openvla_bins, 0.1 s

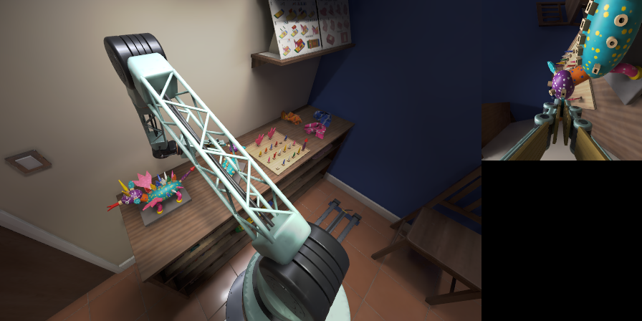R -127 -105 1007, 86 -12 49, -32 61 72, 5. Camera 833, 0 -71 -70

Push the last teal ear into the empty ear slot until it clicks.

129 128 128 128 129 129 0
